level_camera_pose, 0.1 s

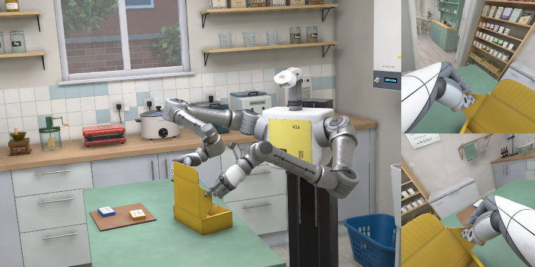R -137 547 1919, -34 58 -74, -91 0 41, 0, tips 17 43 133, 18 56 135, 7 47 77, -11 44 68. L -4 546 1696, -76 63 14, 19 1 98, 0, tips 18 -44 133, 18 -57 135, 7 -47 76, -11 -43 67. Base. Camera 713, -1 19 98, 100 6 0
R466637730466558426409500541000t500500500i500500500m500500500r500500500 L499636674424563514519501598000t500500500i500500500m500500500r500500500 B500500500

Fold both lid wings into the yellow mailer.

R471637728455555429416500554001t503529485i507468482m500500497r500500498 L500636678421561501501500600000t504470485i507531482m500500497r500500497
